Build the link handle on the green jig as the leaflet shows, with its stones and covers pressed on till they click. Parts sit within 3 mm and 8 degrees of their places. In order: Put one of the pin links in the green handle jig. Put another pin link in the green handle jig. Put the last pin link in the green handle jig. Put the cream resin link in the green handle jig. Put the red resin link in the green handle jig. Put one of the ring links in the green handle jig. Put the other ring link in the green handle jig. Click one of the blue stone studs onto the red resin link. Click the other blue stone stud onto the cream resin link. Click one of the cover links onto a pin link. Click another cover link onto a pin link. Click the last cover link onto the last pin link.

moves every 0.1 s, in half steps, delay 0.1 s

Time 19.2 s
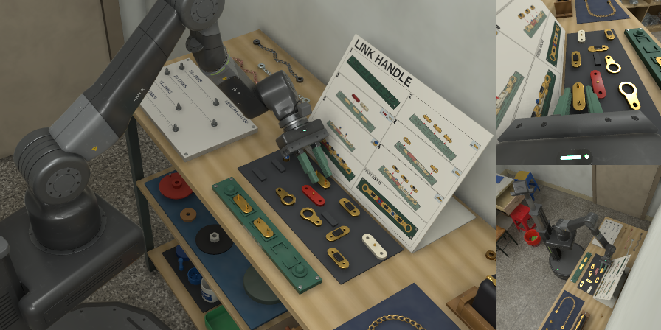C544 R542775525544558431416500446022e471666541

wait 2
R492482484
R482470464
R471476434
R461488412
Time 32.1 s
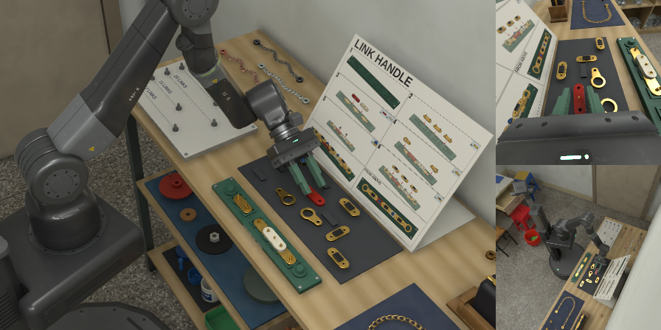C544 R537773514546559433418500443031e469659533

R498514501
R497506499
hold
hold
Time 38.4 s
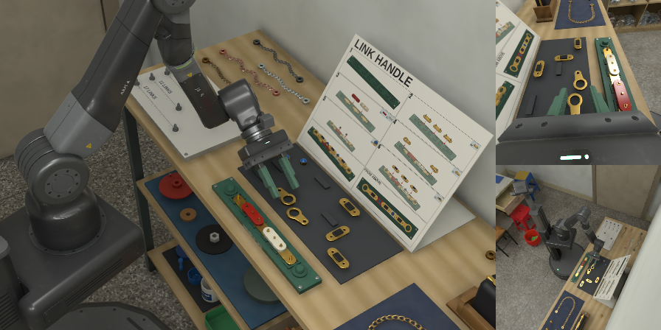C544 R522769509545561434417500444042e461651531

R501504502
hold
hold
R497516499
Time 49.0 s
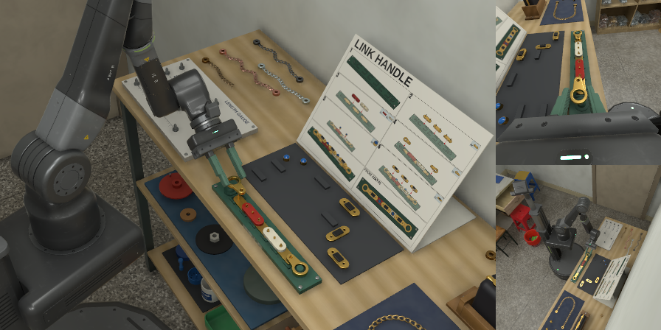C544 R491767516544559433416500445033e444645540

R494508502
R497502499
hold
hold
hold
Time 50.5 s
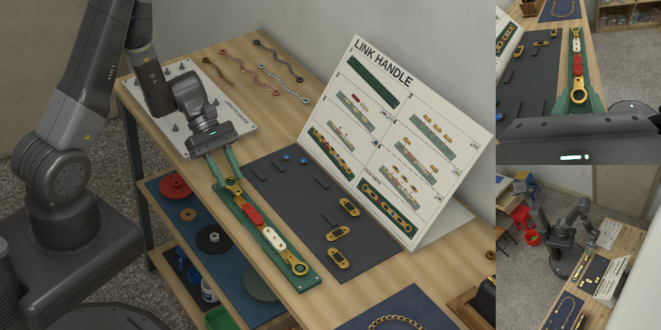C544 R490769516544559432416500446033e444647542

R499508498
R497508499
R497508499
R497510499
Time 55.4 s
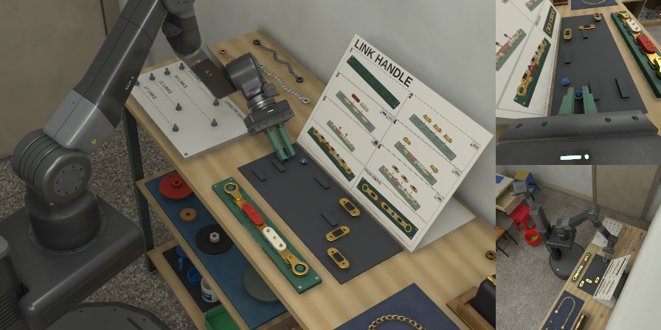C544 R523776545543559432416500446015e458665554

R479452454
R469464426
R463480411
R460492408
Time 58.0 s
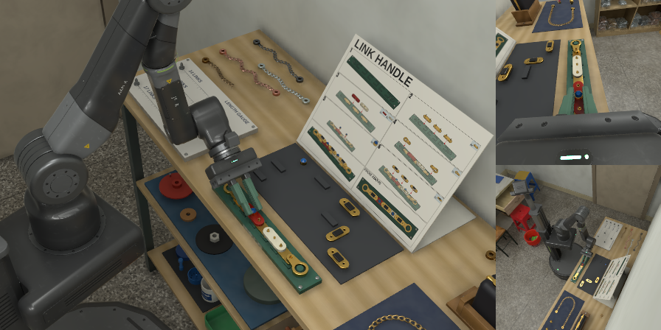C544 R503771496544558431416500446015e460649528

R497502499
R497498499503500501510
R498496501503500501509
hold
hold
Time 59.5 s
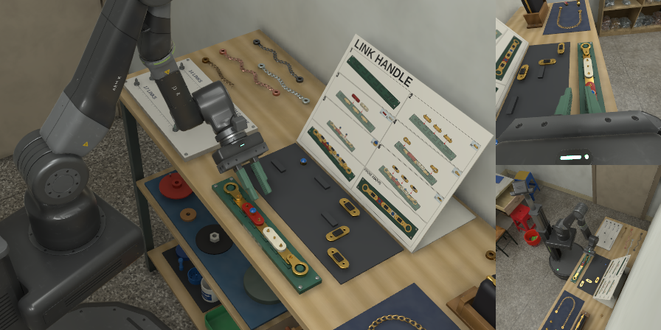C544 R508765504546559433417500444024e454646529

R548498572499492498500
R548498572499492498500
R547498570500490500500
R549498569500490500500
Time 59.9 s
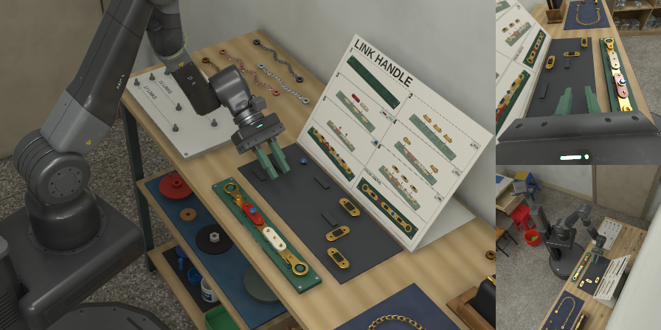C544 R519765521550558436421500439024e455650536

R549500569499492498500
R544506569499492498500
R535514555
R524522536502496499500
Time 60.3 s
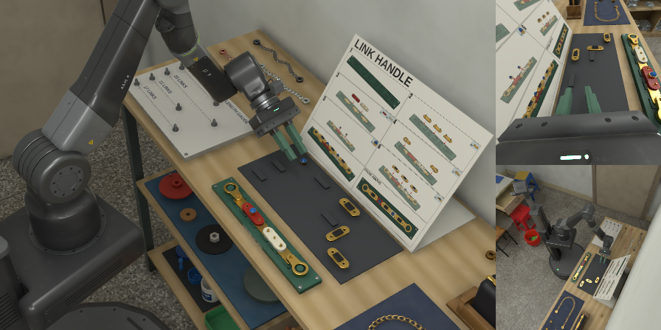C544 R530766536554558439425500434024e458656543

R513522519502496499500
R504516505
R500508500
hold
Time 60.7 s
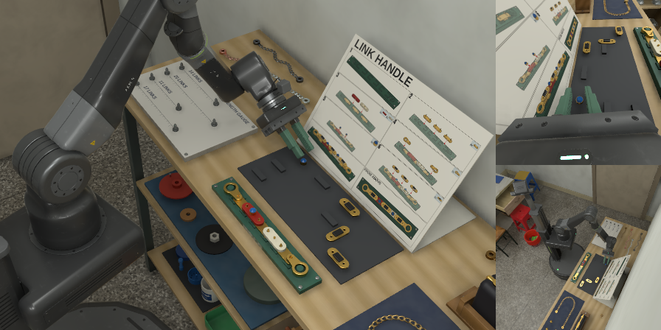C544 R534770542555558440426500432024e460661547

hold
hold
R497514499
R497530499
R498528501
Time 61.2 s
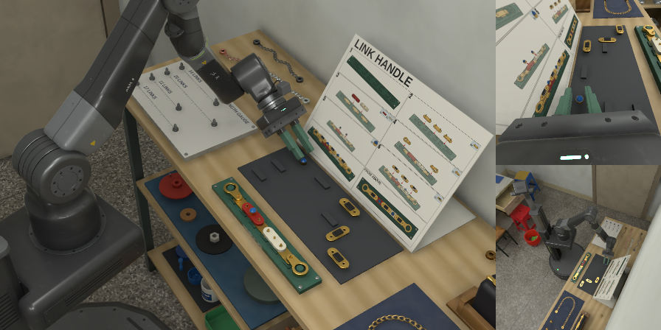C544 R534772542555558440426500432024e461662547

R497514499
R497504499
hold
hold
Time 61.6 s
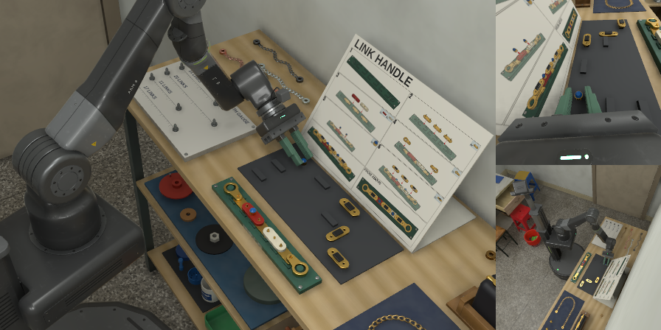C544 R533776542555558440426500432024e463664549

R498498501500500500476
hold
hold
hold
hold
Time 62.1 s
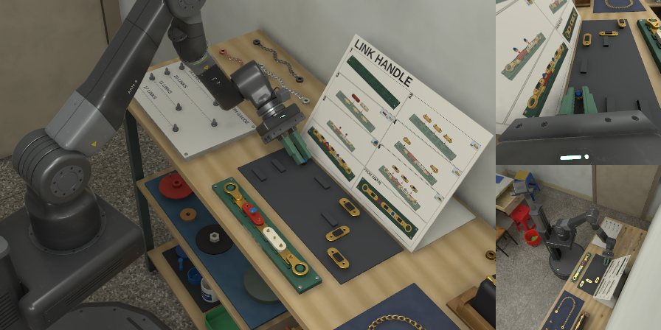C544 R533776542555558440426500432015e463664549

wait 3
R497474492
R493452481
R482450451
R474464422
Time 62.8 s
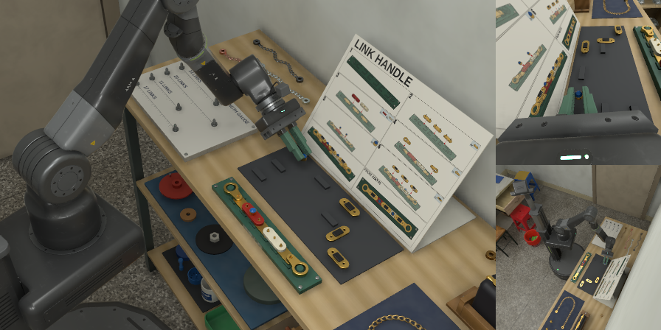C544 R532770539555558440426500432015e461660546

R471480404
R470494400
R468498401
R466498402
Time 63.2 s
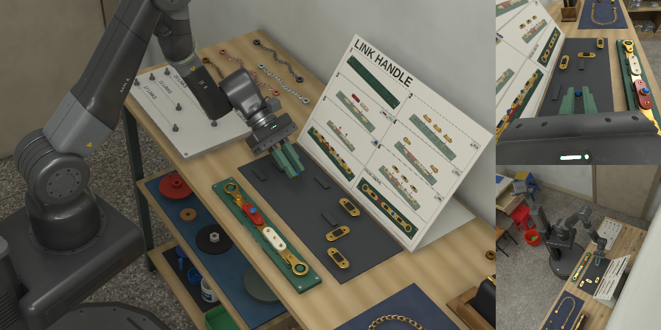C544 R526766518555558440426500432015e459652534

R465500400
R467500399
R467498399
R469498403
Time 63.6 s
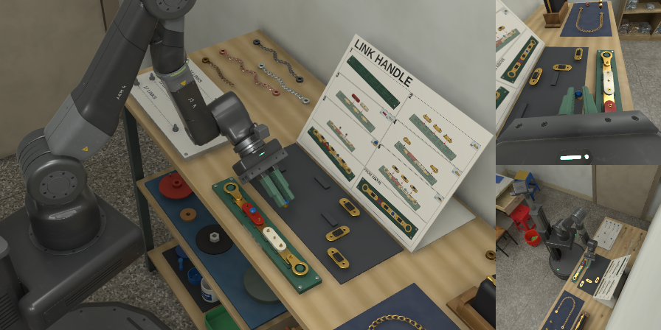C544 R520766496555558440426500432015e461647520

R472502419
R478506440
R487510464
R494512483
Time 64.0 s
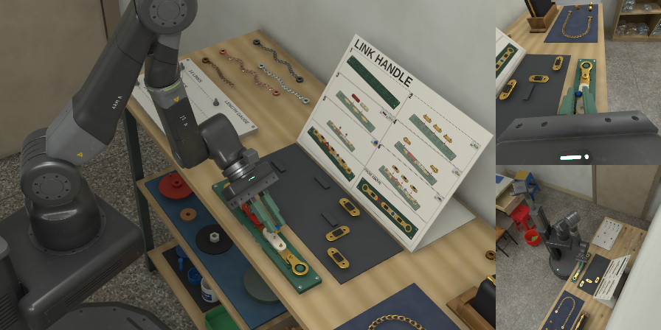C544 R515767480555558440426500432015e463645506

hold
hold
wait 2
R498500501
R496502501
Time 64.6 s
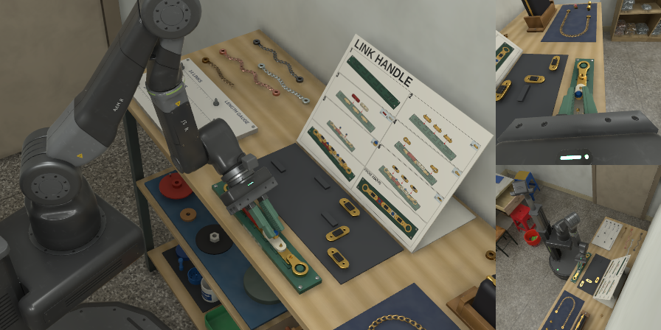C544 R514769479555558440426500432015e465646504

R496506501
R497510499
R499514498
R500516500
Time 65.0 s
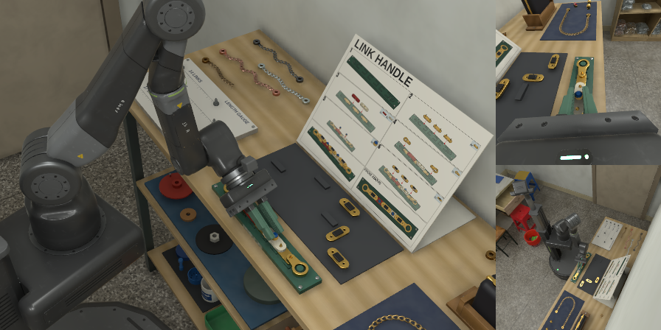C544 R514771479555558440426500432015e466647504

hold
R500512500
hold
hold
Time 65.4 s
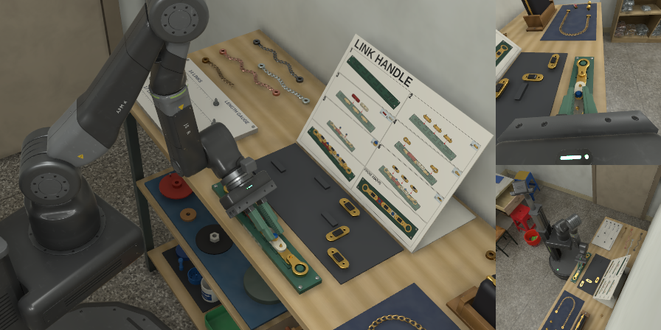C544 R514771479556557440426500432015e468648504

R498504501
R498498501501500502510
R498496501501500502509
hold
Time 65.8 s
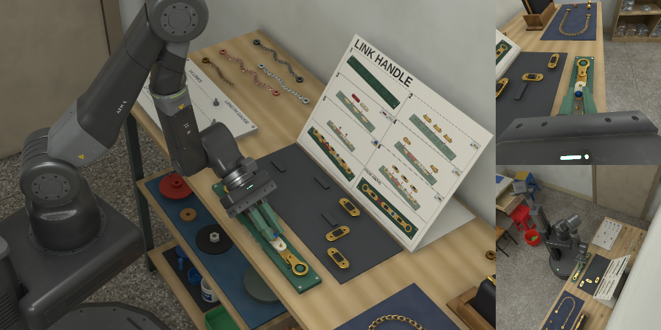C544 R514771479555557440426500432015e468648504

hold
hold
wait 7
R506482498
R519466493500504500507
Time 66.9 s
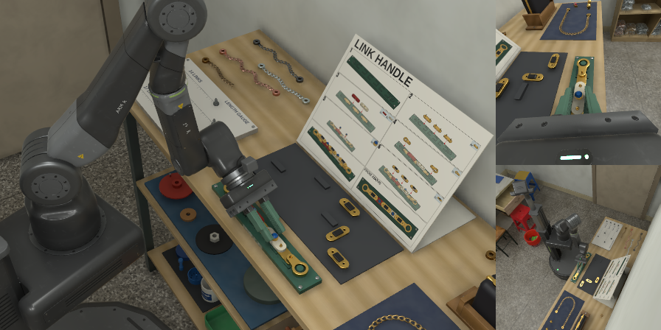C544 R514771479555558440426500432024e467648504

R543470484500508500500
R565484478499510498500
R573494473499512498500
R573496473500512500500
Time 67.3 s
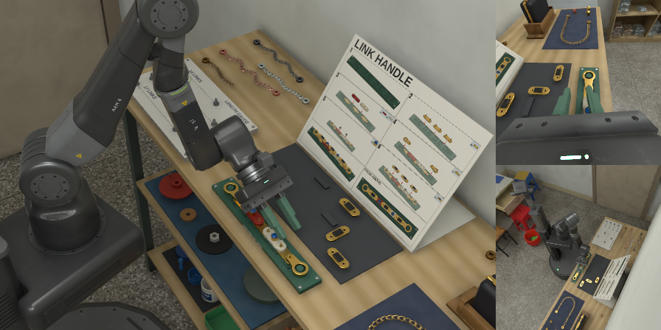C544 R524765476552558437423500436031e465646503

R574498475500510500500
R572500476499510498500
R559508481499510498500
R541514485499508498500
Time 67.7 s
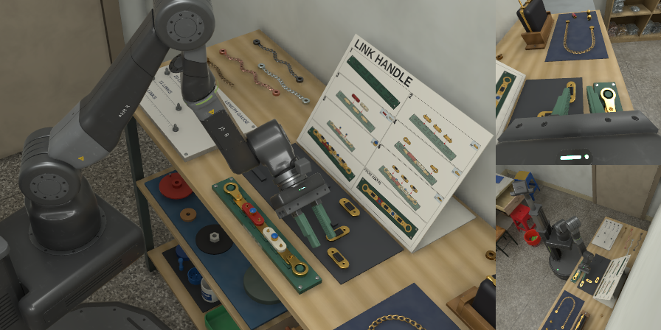C544 R540765470546558433418500443031e472651502

R521514492
R508512497
R500506500
hold
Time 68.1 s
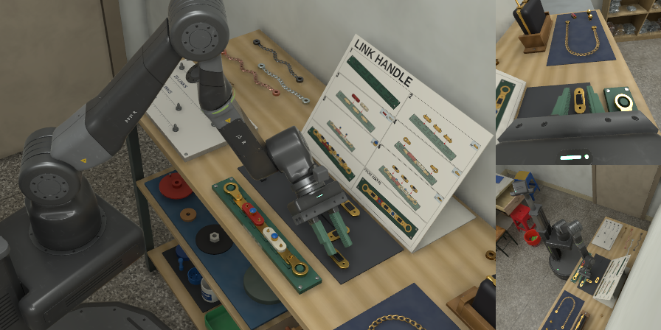C544 R547769468544557431416500446031e477656502

hold
R497514499
R497528499
R497526499
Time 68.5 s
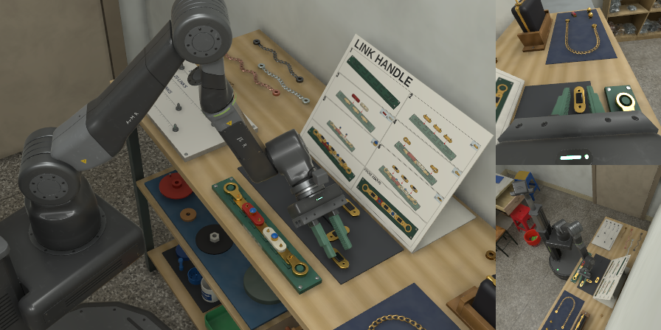C544 R547771468544557431416500446031e478657501

R498514501
R496504501
hold
hold
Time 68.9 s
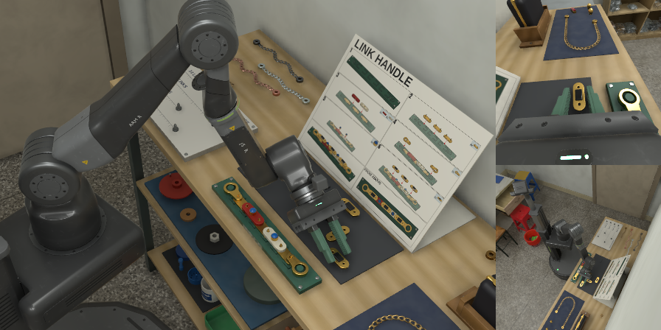C544 R547775468545557431416500446031e481660501

R497500499500502500469
hold
R498498501
hold
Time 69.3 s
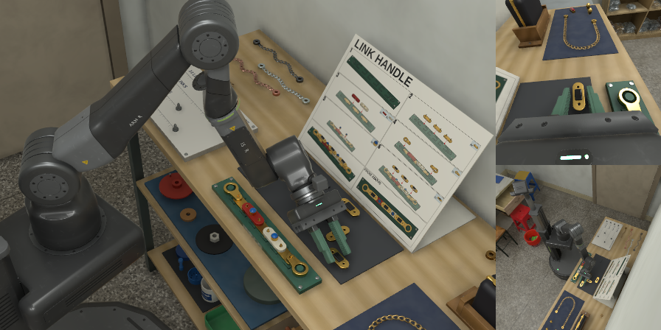C544 R547775468544557431415500447031e481660502

hold
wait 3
R492478501
R481458501
R455456504
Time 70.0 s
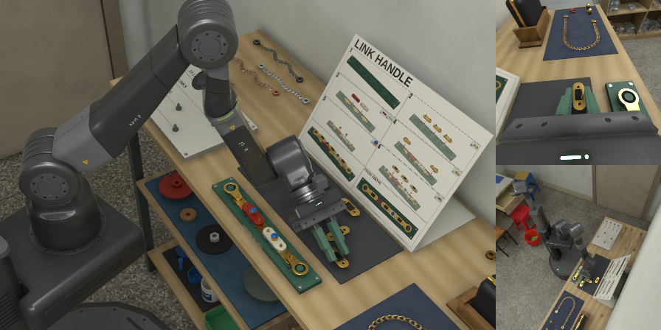C544 R546773468544557431415500447022e480659502

R427468505
R413484506
R411496507
R426504506
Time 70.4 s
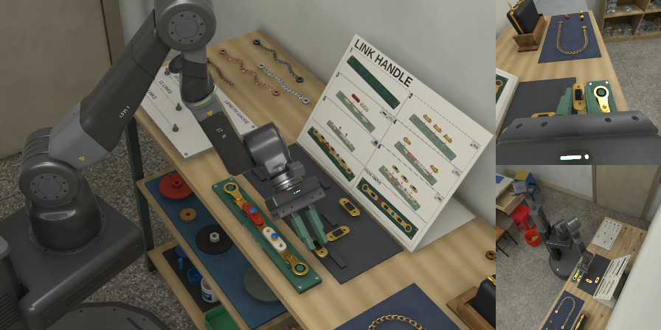C544 R533766469544557431416501447022e470650502

R444506505
R465510504
R484510502
R494506500
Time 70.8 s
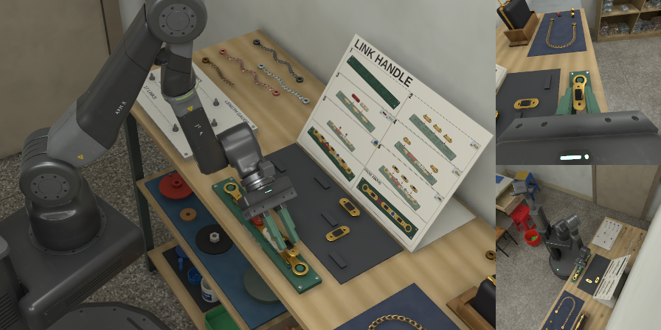C544 R520768470544557431415501447022e468648503

R496502500
hold
hold
hold
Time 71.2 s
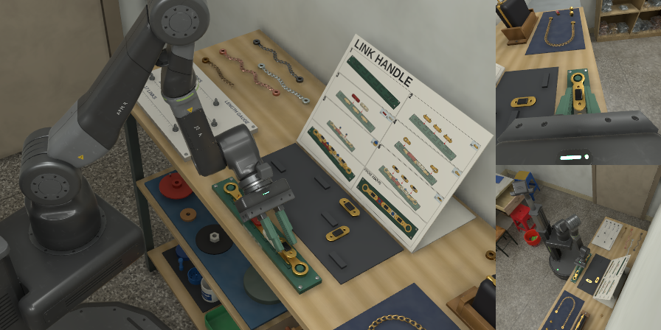C544 R519769470544557431415500447022e468649503

R498500501498498501500
R498506501
R498512501500500500500
R500516500
R500516500
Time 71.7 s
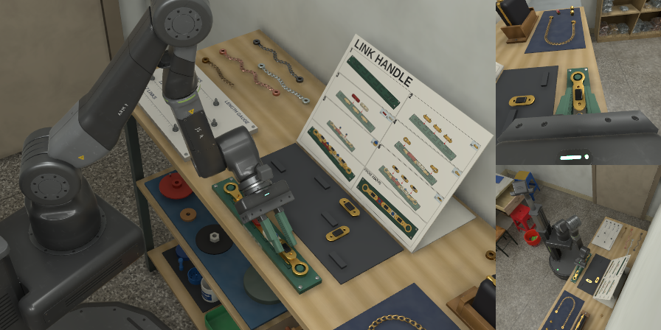C544 R519770470544557431416500446022e470650503

R497516499
hold
hold
hold
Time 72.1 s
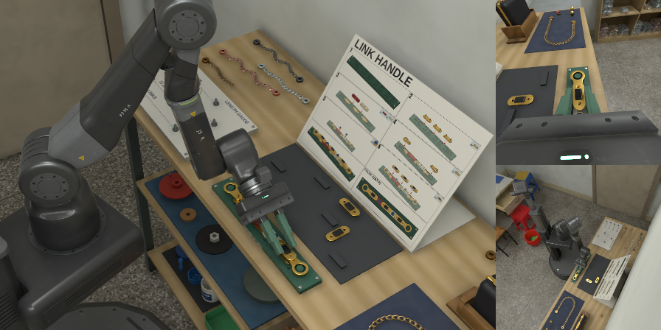C544 R520771470545556430416500446022e472651503

R500504500
R498498501503500501510
R498496501503500501509
hold
hold
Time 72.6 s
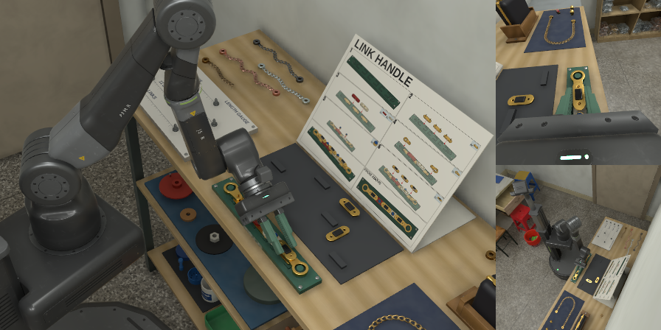C544 R520771470544557431416500446028e471651503

hold
hold
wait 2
R502482506
R511468513
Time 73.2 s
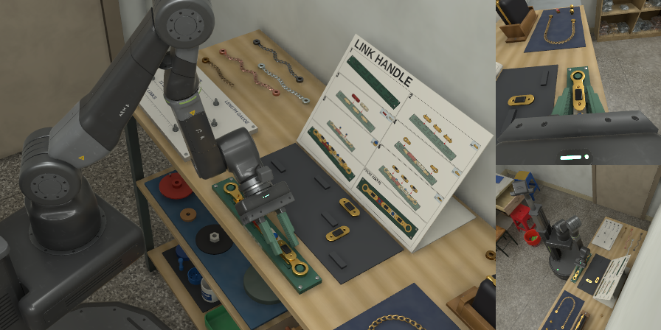C544 R520771470544557431416500446031e470650503

R533474533
R558490553
R568498564
R568500564497500499500
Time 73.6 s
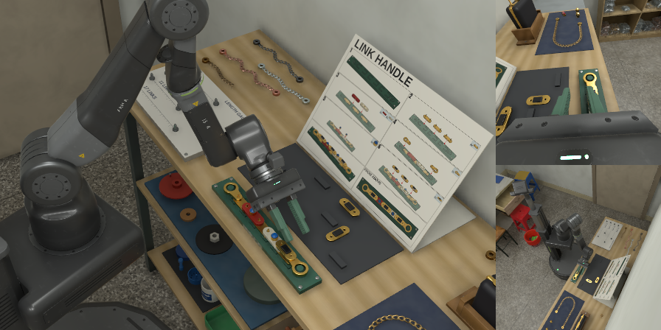C544 R527766477544557431416500446031e468649508

R568498562
R568498562
R566498563
R565500561
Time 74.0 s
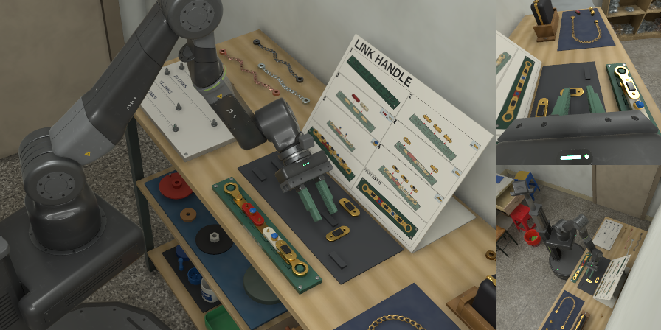C544 R543767491544556430416499446031e473656518

R555502550
R539504537
R521506522
R510508511499498498500
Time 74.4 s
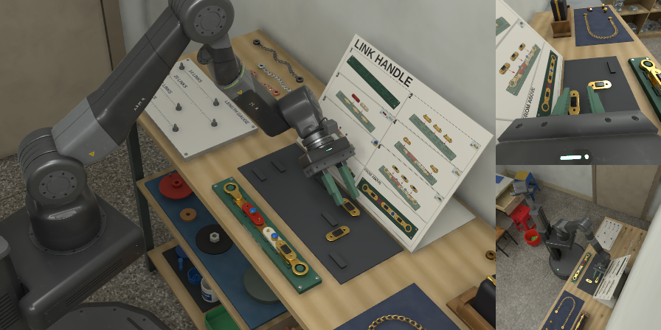C544 R555768502544556430415499447031e477663525

R501506504
hold
hold
hold
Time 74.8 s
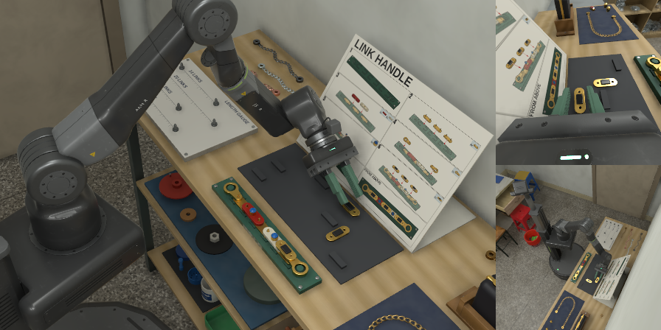C544 R557769504545556430416500446031e478664526

R497514499
R497528499
R497526499
R497516499
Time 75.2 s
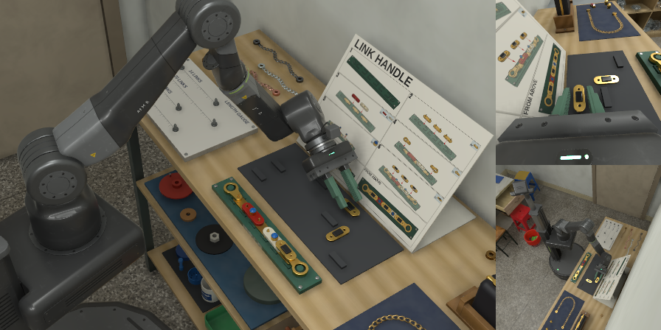C544 R557773504545556430416500446031e479666527

hold
hold
R498498501500502500469
hold
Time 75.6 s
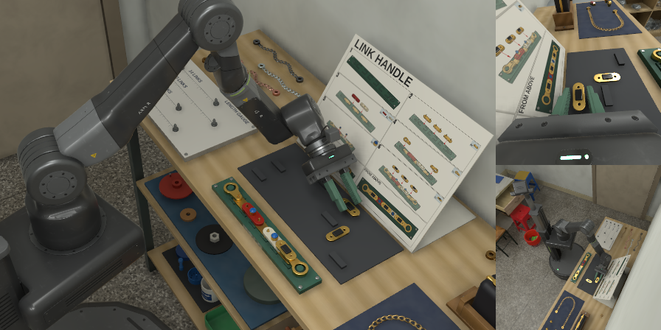C544 R556775504545556430416500446031e480668527

hold
hold
hold
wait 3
R490476497
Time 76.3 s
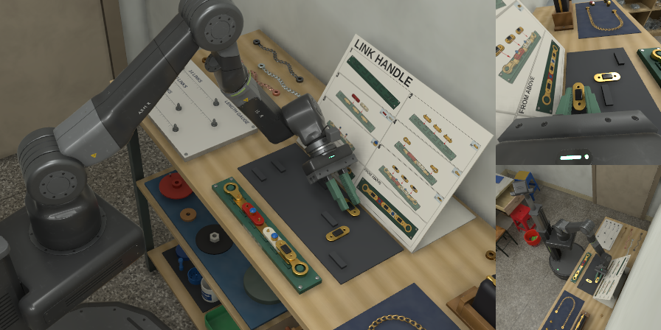C544 R557775504544556430415500447022e481668527

R478456493
R450456484
R423470477
R411484473
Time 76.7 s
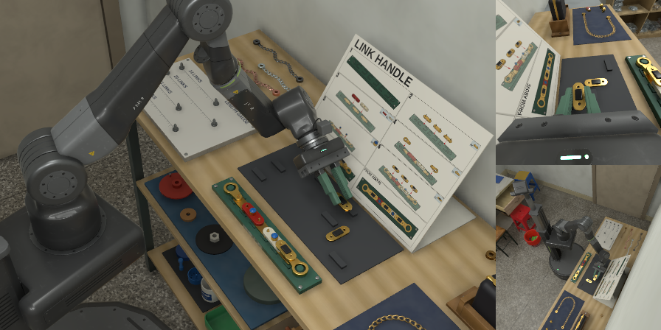C544 R549767501544556430416500446022e475661525

R408494470500500500500
R408498470
R406500471
R406500471500500500500
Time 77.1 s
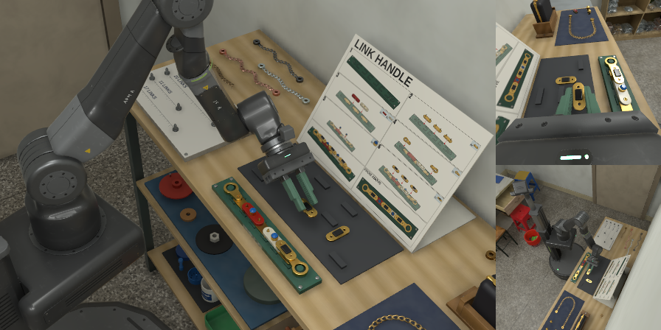C544 R529766495545556430416500446022e467652522

R410500469
R425502474
R442506481
R464510490
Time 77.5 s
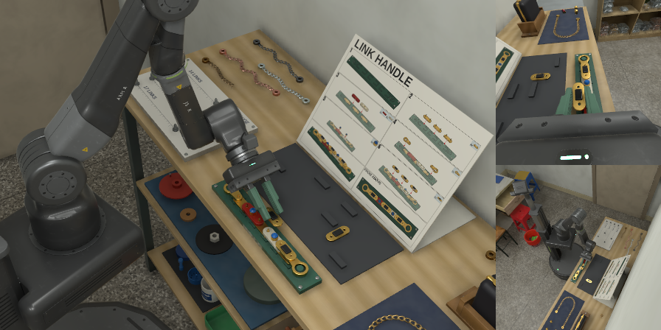C544 R512767489545556430416500446022e462647519

R483510495
R493506498
R497502499
hold
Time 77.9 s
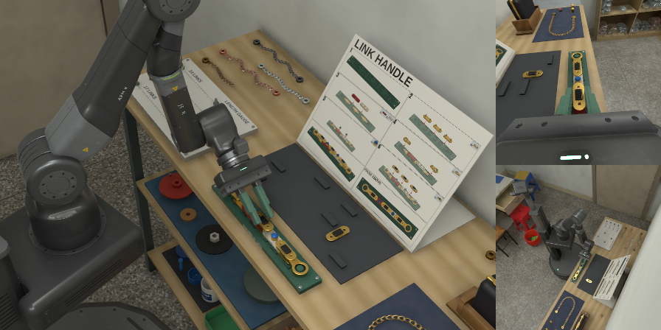C544 R508769488545556430416500446022e463648520

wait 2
R498500501
R498506501
R498512501
R499516498
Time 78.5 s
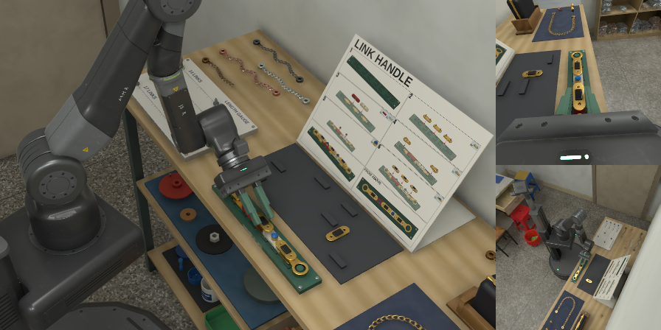C544 R508769488545556430416500446022e463649520

R499518498
hold
R499514498
hold
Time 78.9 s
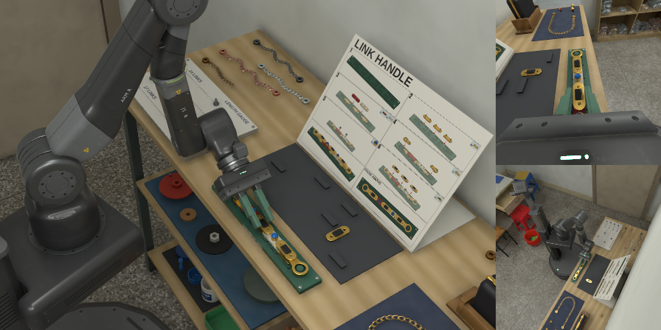C544 R508771488546554430416500446022e466651521

hold
R499504498
R498498501503498503510
R498496501501498502509
hold
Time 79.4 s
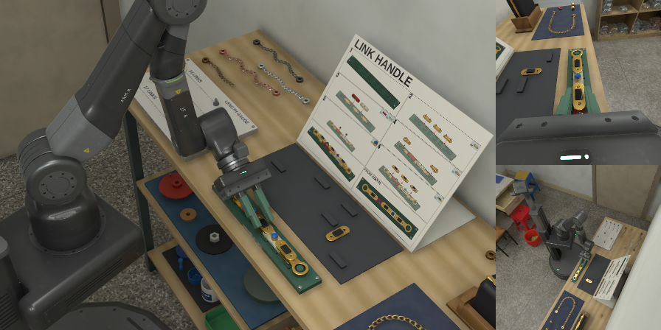C544 R508771488545556430416500445022e465650521

hold
hold
hold
hold
hold
